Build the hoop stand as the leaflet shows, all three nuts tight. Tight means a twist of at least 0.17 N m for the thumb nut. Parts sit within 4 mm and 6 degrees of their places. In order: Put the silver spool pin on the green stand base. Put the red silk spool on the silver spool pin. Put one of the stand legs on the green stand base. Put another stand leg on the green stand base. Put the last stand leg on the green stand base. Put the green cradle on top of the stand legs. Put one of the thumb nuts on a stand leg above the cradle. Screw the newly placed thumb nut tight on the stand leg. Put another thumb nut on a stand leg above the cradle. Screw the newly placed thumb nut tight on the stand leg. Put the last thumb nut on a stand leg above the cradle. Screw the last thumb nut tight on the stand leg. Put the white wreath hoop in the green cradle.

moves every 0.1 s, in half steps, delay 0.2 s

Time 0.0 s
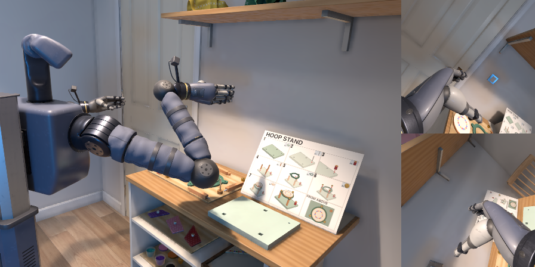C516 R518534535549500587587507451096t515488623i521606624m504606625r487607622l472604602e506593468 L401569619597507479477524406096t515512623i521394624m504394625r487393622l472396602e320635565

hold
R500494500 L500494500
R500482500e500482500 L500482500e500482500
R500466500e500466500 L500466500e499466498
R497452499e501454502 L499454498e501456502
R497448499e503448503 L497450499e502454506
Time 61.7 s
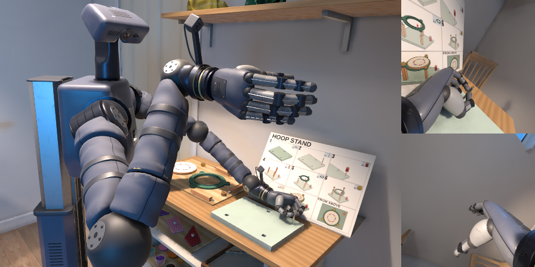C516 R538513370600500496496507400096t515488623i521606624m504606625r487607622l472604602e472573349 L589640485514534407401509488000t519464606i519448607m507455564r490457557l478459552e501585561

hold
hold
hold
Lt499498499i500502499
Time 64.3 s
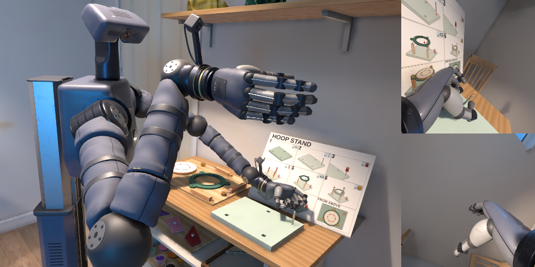C516 R538513370600500496496507400096t515488623i521606624m504606625r487607622l472604602e472573349 L588631490514534407401509488031t516485608i516420609m506457574r490460566l479461560e499580569

hold
hold
hold
hold
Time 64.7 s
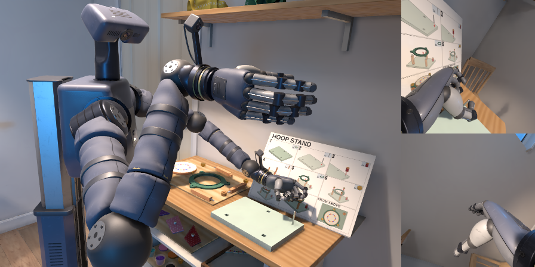C516 R538513370600500496496507400096t515488623i521606624m504606625r487607622l472604602e472573349 L588626491514534407401509488031t516485608i516420609m506457574r490460566l479461560e499577572

hold
Lt500501501i500499502
Lt501505507i499494509
Lt504513514i499484515
Lt499521513i500480512
Lt498520507i501485505
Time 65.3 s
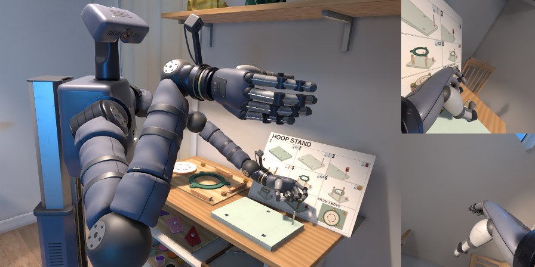C516 R538513370600500496496507400096t515488623i521606624m504606625r487607622l472604602e472573349 L588626491514534407401509489037t516488613i515416616m506457574r490460566l479461560e499577572

Lt498512501
Li500496499
Lt500503499
hold
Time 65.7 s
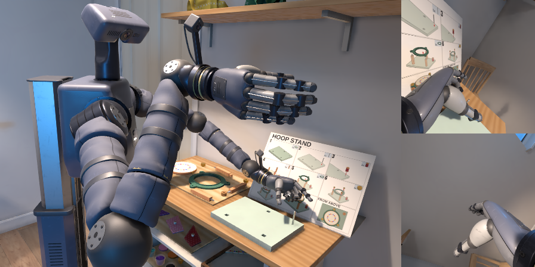C516 R538513370600500496496507400096t515488623i521606624m504606625r487607622l472604602e472573349 L588626491514534407401509489068t516510624i515397624m506457574r490460566l479461560e499577572

hold
L490500508498498501500t499490502i500510502
L475500519497498503500t499482502i500518502
L456502536495496504500t500484501i500517501
L441502546493496505500t500489500i500512500
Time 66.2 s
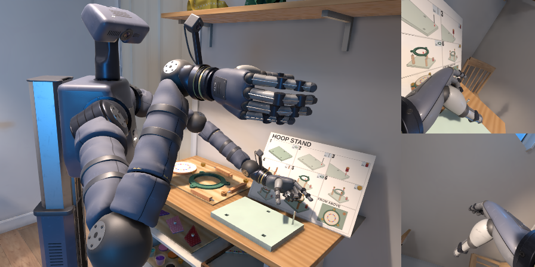C516 R538513370600500496496507400096t515488623i521606624m504606625r487607622l472604602e472573349 L587626491514534407401508488068t515510623i515397624m506457574r490460566l479461560e498578573

L428502556492494506500t500489500i500512500e432514570
L422502561492494508500t500497500i500502500e422512572
L418504563492494508500t500493500i500505500m500500499r500500499l500500499e413512567
L415502562492492508500t500498500i500503500m501500500r500500501l501500500e411508561
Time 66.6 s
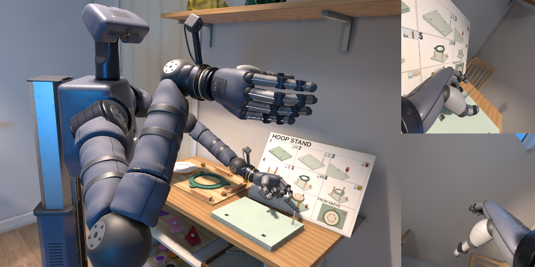C516 R538513370600500496496507400096t515488623i521606624m504606625r487607622l472604602e472573349 L575626501516530406401504484040t515492625i515417625m506457574r490460566l479461560e486582586

L415502562492490506500t500497500i500505500e410502555
L417502561492490506500t500497500i500504500m500500501r500500501e412494548
L419502560494490507500t500496500
L417502561496490506500t500496500
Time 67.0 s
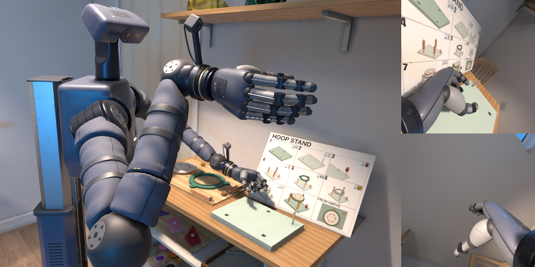C516 R538513370600500496496507400096t515488623i521606624m504606625r487607622l472604602e472573349 L555627517522526406403496476032t515487625i515423625m507457574r490460566l479461560e461584603

L417502561496488506500i500504500r500500499
L417502561496488506500t501494499i501508499m500500497r500500497l500500498
L417502561498486505500t500499500i500499500m500499500r499500500l499500500
L419502560500486504500i500497500m500500501
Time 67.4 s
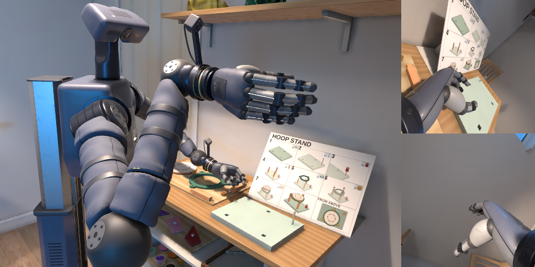C516 R538513370600500496496507400096t515488623i521606624m504606625r487607622l472604602e472573349 L539627529528525407405491469027t515483625i515425625m506457574r490460566l479461560e448578609

L419502560500486504500r500500501l500500501
L417502561500486504500
L417502561502484506500
L419502560504484505500
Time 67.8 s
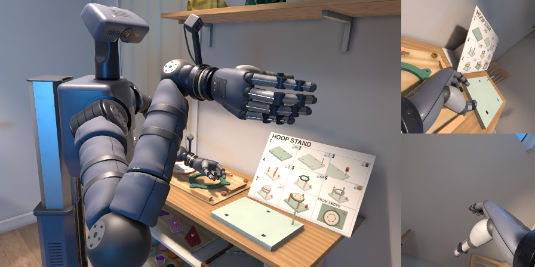C516 R538513370600500496496507400096t515488623i521606624m504606625r487607622l472604602e472573349 L521627543538525411410488458025t515481625i515425625m506457575r490460566l478461560e434565615

L419502560506484504500
L419502560507484506500
L417502561509484505500
L417500561510486504500
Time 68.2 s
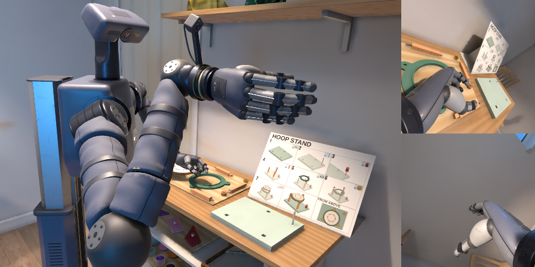C516 R538513370600500496496507400096t515488623i521606624m504606625r487607622l472604602e472573349 L503628557548530417417486447026t515481625i515425625m506457575r490460566l479461560e425550616

L419500560510486504500
L419500560510484504500e486462493
L419502560513484505500e486466493
L419502560515484505500
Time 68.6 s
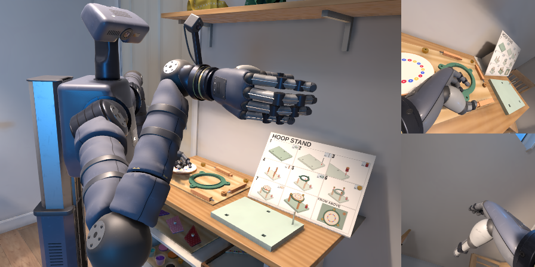C516 R538513370600500496496507400096t515488623i521606624m504606625r487607622l472604602e472573349 L485628571556538426424487436026t515482625i515425625m506457575r490460566l479461560e422538615

L419500560517486504500
L421502559518486506500
L428506552517488504500
L438512543515490505500
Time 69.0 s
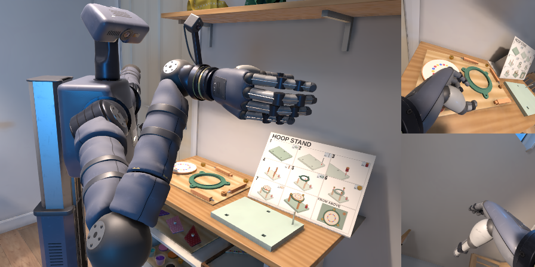C516 R538513370600500496496507400096t515488623i521606624m504606625r487607622l472604602e472573349 L467629585563548438433493426026t515482625i515425625m506457575r490460566l479461560e420531614

L460522530510492504500
L481528517507494501500
L495526504
L503520497
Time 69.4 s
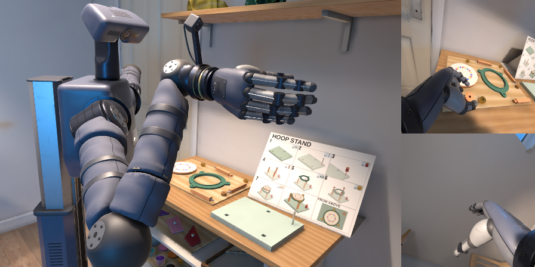C516 R538513370600500496496507400096t515488623i521606624m504606625r487607622l472604602e472573349 L454632595565556449439499421026t515482625i515425625m506457575r490460566l479461560e420532614

L505510496
hold
hold
L500500500
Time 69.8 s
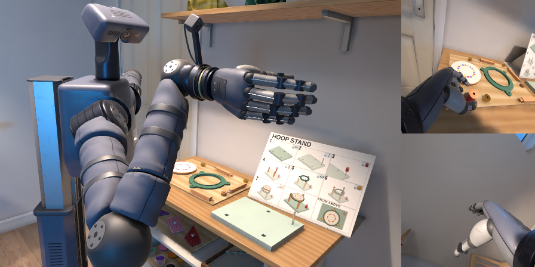C516 R538513370600500496496507400096t515488623i521606624m504606625r487607622l472604602e472573349 L454636595566557451440500420026t515482625i515425625m506457575r490460566l479461560e421537615

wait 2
L505510496t500494500i500504500
L512522493
L516526491t500494500i500504500
L514524492t500495500i500504500
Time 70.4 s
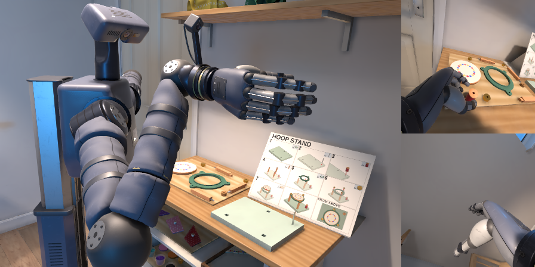C516 R538513370600500496496507400096t515488623i521606624m504606625r487607622l472604602e472573349 L455638594566557451440500420020t515477625i515428625m506457575r490460566l479461560e421540615

L510518494t500495500i500504500
L507512495t500495500i500504500
L503506497t500495500i500505500
Lt500495500i500505500
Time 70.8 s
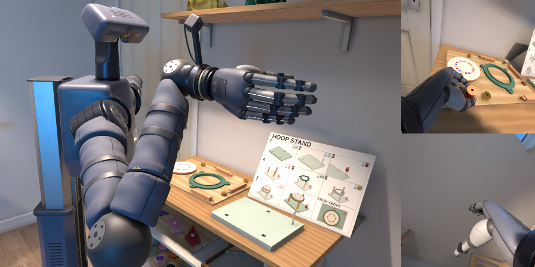C516 R538513370600500496496507400096t515488623i521606624m504606625r487607622l472604602e472573349 L457642593566557451440500420013t515472625i515431625m506457575r490460566l479461560e421543616

Lt500498499i500502499
Lt500494498i500506498m500500498r500500499l500500499
Lt500490496i501510497m500500497r500500497l501500497
Lt500489496i501510497m500500497
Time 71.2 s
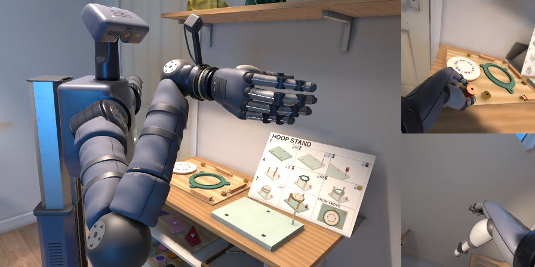C516 R538513370600500496496507400096t515488623i521606624m504606625r487607622l472604602e472573349 L458643593566557451440500420010t515470625i515433625m506457574r490460566l479461559e421544616

Lt501489497i502511498m500500497r500500497l501500497
Lm500500497r500500497l500500498
Lm500500497r500500497l500500498
Lm500500497r500500497l500500498
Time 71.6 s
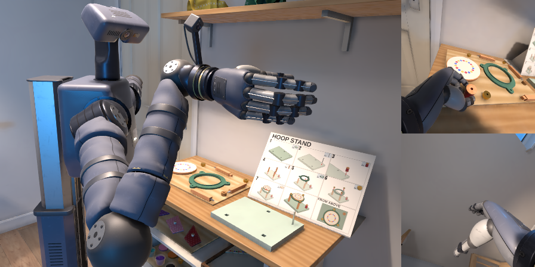C516 R538513370600500496496507400096t515488623i521606624m504606625r487607622l472604602e472573349 L458643593566557451440500420009t515469624i516434625m506456570r490460562l479461556e421544616

Le491496499
Li501510497m500500497r500499497l500499498
hold
Lm500500497l500499498e491496499
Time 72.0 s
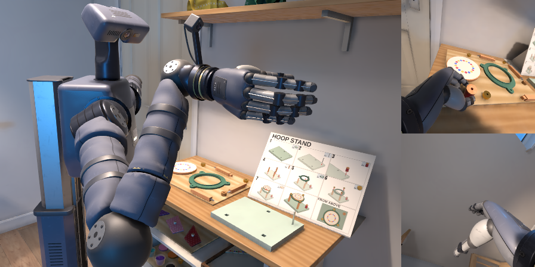C516 R538513370600500496496507400096t515488623i521606624m504606625r487607622l472604602e472573349 L458643593566557451440500420009t515469624i516434626m506456567r491460559l479461554e421544616

L500498500r499499499
L500492500
L503486497m500499498r499499499l500499499
L510480492
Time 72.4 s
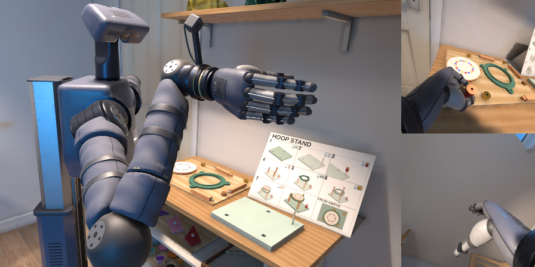C516 R538513370600500496496507400096t515488623i521606624m504606625r487607622l472604602e472573349 L458642593566557451440500420009t515469624i516434625m506456564r490459557l478459552e419543615

L523478482
L541478468500502500500r500498499
L558482452500504500500
L573486441500506500500
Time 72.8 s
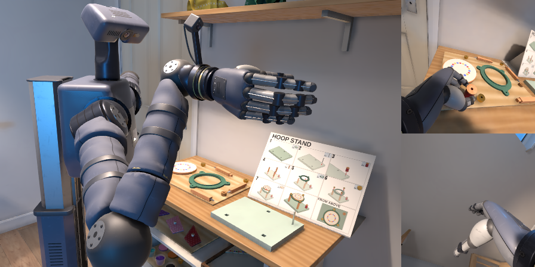C516 R538513370600500496496507400096t515488623i521606624m504606625r487607622l472604602e472573349 L463638588566557451440500420009t515469624i516434625m506455562r490458556l478458551e417539615

L581488434500506500500
L582488433500504500500
L582486433500504500500
L582486433500504500500
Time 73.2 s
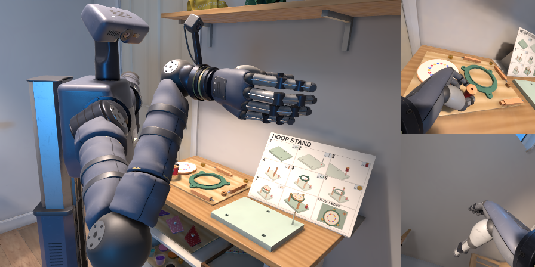C516 R538513370600500496496507400096t515488623i521606624m504606625r487607622l472604602e472573349 L478635576564557448437500422009t515469624i516434625m506455562r490457556l478458551e418540615

L581488434500506500500
L581488434
L566490444500504500500
L536496467500502500500e527528502
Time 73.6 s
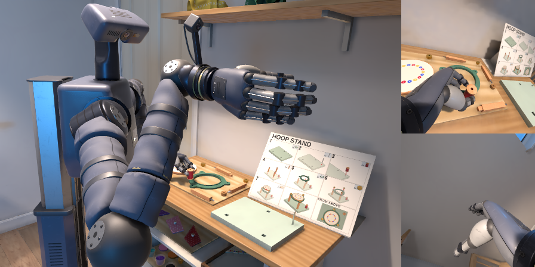C516 R538513370600500496496507400096t515488623i521606624m504606625r487607622l472604602e472573349 L498632559562557446434500425009t515469624i516434625m506455562r490457556l478458551e425552616

L515498485e522510501
L510498494e520502502
L508498494e520500502
Re502500499 L510498494e533494501
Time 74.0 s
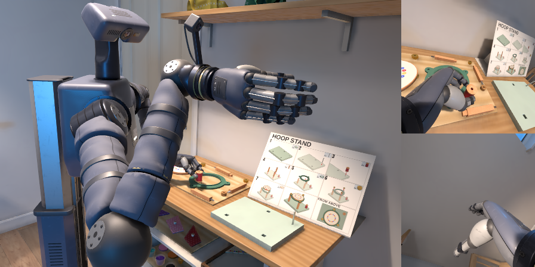C516 R538513370600500496496507400096t515488623i521606624m504606625r487607622l472604602e472573349 L504631554561557445433500426009t515469624i516434625m506455562r490457556l478458551e430556616

L512498493500502500500e533492501
L514496492e530496498
L510498492e526498500
L510498492e521502498
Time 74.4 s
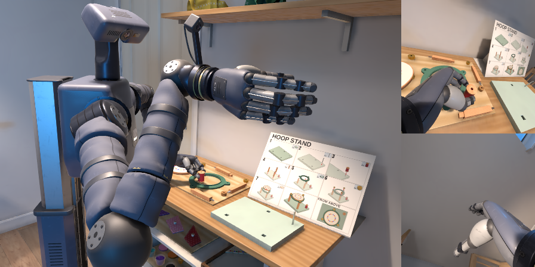C516 R538513370600500496496507400096t515488623i521606624m504606625r487607622l472604602e472573349 L506631553561557445433500426009t515469624i516434625m506455562r490457556l478458551e435555616

L511498491e520500500
L511498491
L511498491
L511498491500502500500
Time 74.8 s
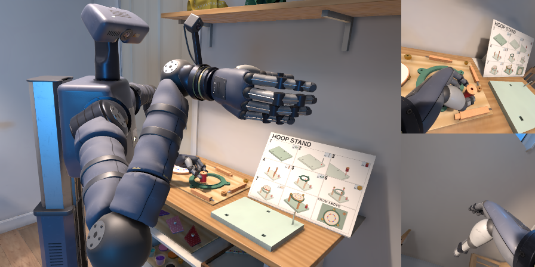C516 R538513370600500496496507400096t515488623i521606624m504606625r487607622l472604602e472573349 L508631551561557445433500426009t515469624i516434625m506455562r490457556l478458551e441555616

L510498492
L523496482
L550494459500502500500e593502478
L574490439500504500500e624498465
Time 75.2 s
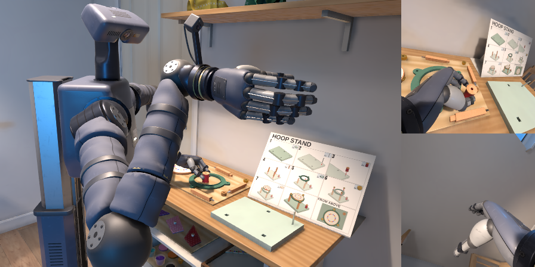C516 R538513370600500496496507400096t515488623i521606624m504606625r487607622l472604602e472573349 L511630549560557444432500427009t515469624i516434625m506455562r490457556l478458551e444555615

L586488431503506501500e623496453
L584488432e607496451
L580486432500504500500e596494445
L580486432500506500500e586490442
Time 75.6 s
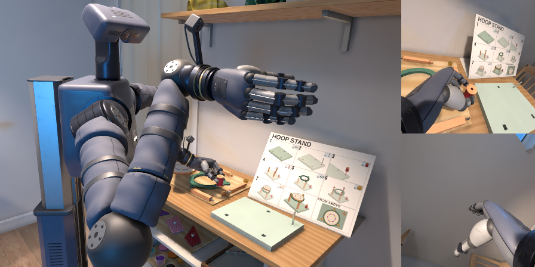C516 R538513370600500496496507400096t515488623i521606624m504606625r487607622l472604602e472573349 L529628534558558442429500429009t515469624i516434625m506455562r490457556l478458551e472555606

L581488434500506500500e578488439
L582488433500504500500e575480436
L582486433500504500500e568482430
L581486434500504500500e557486435
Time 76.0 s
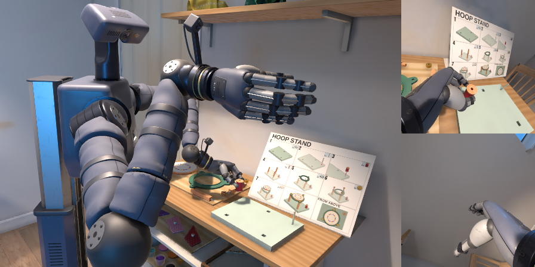C516 R538513370600500496496507400096t515488623i521606624m504606625r487607622l472604602e472573349 L545626521556557440427500432009t515469624i516434625m506455562r490457556l478458551e486553596

L581488434500504500500e552488433
L581488434500504500500e549484430
L582486433500506500500e543484428
L581488434e539486427
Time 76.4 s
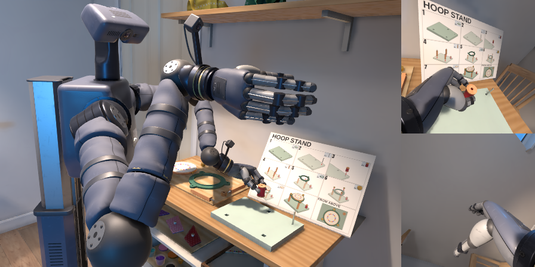C516 R538513370600500496496507400096t515488623i521606624m504606625r487607622l472604602e472573349 L563623506554557438425500434009t515469624i516434625m506455562r490457556l478458551e500550581

L576492438500504500500e534488425
L566496446500504500500e527496435
L550506459e519506447
L532512473502502499500
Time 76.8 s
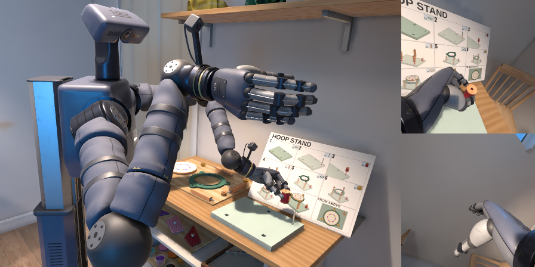C516 R538513370600500496496507400096t515488623i521606624m504606625r487607622l472604602e472573349 L580621491552557436422500437009t515469624i516434625m506455562r490457556l478458551e509547564

L513516490
L504512498500500500500
Lt502490498i501511497
hold
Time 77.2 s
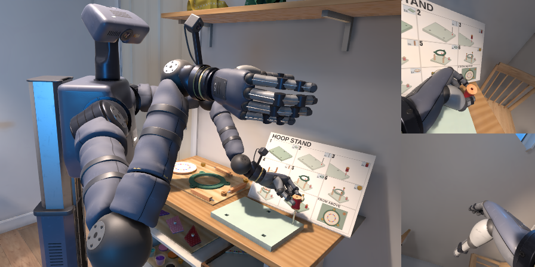C516 R538513370600500496496507400096t515488623i521606624m504606625r487607622l472604602e472573349 L587624486551557436422500438009t515469624i516434625m506455562r490457556l478458551e512549556

hold
hold
hold
L499502503
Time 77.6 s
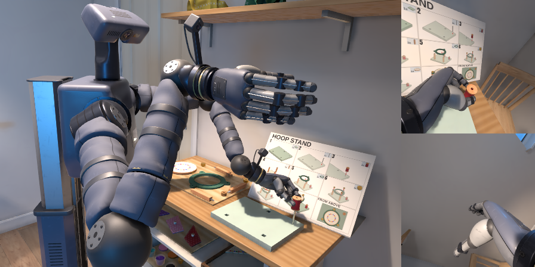C516 R538513370600500496496507400096t515488623i521606624m504606625r487607622l472604602e472573349 L587624486551557436422500438010t516470625i515435625m506455562r490457556l478458551e512550556

L499506503501500497500
L499508503
L500510500
L500512500
L500512500
